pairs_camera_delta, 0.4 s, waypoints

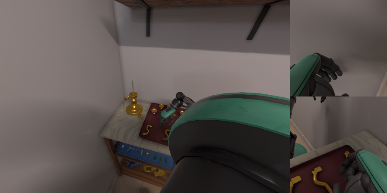R 143 204 655, 1 95 32, -97 10 -24, 10, tips 18 29 106, 18 65 108, 6 44 74, -10 40 66, -22 39 60. L -355 541 289, -2 85 53, 68 40 -61, 39, tips 15 -20 124, 21 -74 125, 4 -74 126, -12 -75 122, -28 -76 109. Base. Head -46 34. Camera 601, 1 -82 -57

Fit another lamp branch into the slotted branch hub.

R: position x=+5 y=+23 z=+10 rotation rx=+4.9 ry=-3.6 rz=-4.2 grip=+1 thumb thumb_x=+0 thumb_y=+0 thumb_z=+0 index index_x=+0 index_y=+0 index_z=+0 middle middle_x=+0 middle_y=+0 middle_z=-1 ring ring_x=+0 ring_y=+0 ring_z=+0 little little_x=+0 little_y=+0 little_z=+0 | L: position x=+0 y=+0 z=+0 thumb thumb_x=+0 thumb_y=+0 thumb_z=+0 index index_x=+0 index_y=+0 index_z=+0 middle middle_x=+0 middle_y=+0 middle_z=+0 ring ring_x=+0 ring_y=+0 ring_z=+0 little little_x=+0 little_y=+0 little_z=+0 | base forward=+0 left=+0 turn_left=+0.0
